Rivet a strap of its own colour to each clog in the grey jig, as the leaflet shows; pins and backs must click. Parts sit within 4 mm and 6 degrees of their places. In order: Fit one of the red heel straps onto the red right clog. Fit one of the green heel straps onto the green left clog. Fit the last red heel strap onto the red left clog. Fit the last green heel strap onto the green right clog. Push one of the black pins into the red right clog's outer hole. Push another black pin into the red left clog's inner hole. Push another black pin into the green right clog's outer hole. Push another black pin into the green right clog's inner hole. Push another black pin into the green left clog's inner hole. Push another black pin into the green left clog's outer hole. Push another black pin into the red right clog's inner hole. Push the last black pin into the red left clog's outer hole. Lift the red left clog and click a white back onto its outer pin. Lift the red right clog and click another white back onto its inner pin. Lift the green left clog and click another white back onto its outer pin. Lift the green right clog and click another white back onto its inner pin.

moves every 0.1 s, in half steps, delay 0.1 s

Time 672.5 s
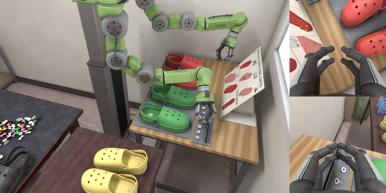C541 R568705433502553415400502499000t518494646i518507646m482511646r482491646e489664484 L616689557471594481432494573016t518516647i518484646m482484647r482516647e556630573

R507510488469490501500
R502508492481494501500
R500502496491498499500
hold
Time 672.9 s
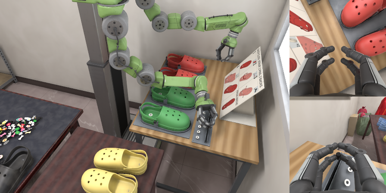C541 R570706430508532406400500492000t518494646i518507646m482511646r482491646e490666485 L616689557471594481432494573016t518516647i518484646m482484647r482516647e556630573

hold
R498510499
R499520497
R499524497
